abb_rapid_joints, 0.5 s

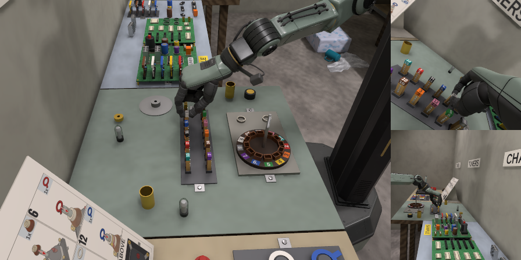R joints -42 4 86 -31 -50 44, 542 314 56, 19 3 -98, 97 17 20, 0, tips 26 56 144, 27 79 150, 7 43 87, -13 42 77. Torso joints 769. Camera 454 967 572, 9 -74 -66, -99 -12 1
MoveAbsJ [-41.6,3.5,85.6,-31.2,-50.0,43.7], vmax, fine, tool0;
g_MoveTo 0.0;
Set_thumb [26.4,56.1,144.5];
Set_index [27.1,79.2,149.6];
Set_middle [6.9,43.0,87.1];
Set_ring [-13.2,41.5,76.7];
Set_torso [768.5];

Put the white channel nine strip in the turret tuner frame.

MoveAbsJ [-39.9,1.7,93.2,-23.4,-51.7,31.6], vmax, fine, tool0;
Set_thumb [27.2,63.1,141.3];
Set_index [26.8,72.6,147.6];
Set_middle [6.8,43.5,86.8];
Set_ring [-13.2,41.2,76.7];
